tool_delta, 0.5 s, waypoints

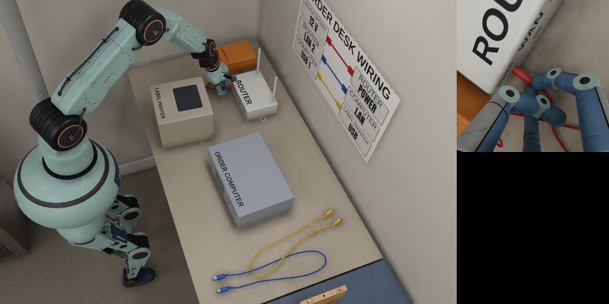R -4 1281 1178, 31 94 12, -87 33 -37, 14, tips 0 28 102, 8 3 135, -8 2 135. Base. Camera 1308, 1 83 56, 100 -1 0

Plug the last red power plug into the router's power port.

R500503498500500500503t500500498i508502504m492502504 B500500500
